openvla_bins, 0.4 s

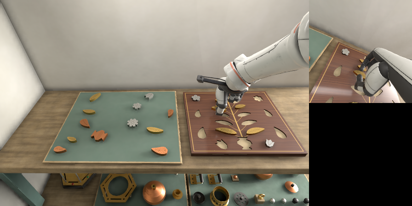R 271 25 818, 0 77 64, 32 -61 73, 6, tips 24 46 155, 26 83 157, 9 64 89, -14 60 80, -31 59 73. Base. Camera 605, -4 -76 -65

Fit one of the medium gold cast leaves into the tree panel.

141 135 132 129 129 131 0 128 128 128 128 128 128 128 128 128 128 128 128 128 128 128 128 128 128
